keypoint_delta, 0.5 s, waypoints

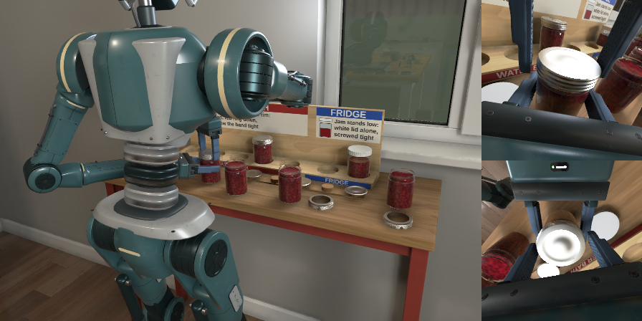R -124 429 1200, 0 100 -1, -54 1 84, 79. L -117 472 1201, 93 18 33, 34 1 -94, 67. Base. Camera 531, -2 36 93, 100 5 0

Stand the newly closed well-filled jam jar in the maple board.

R500500501524500553479499445 L499499499498499510504499491 B500500500
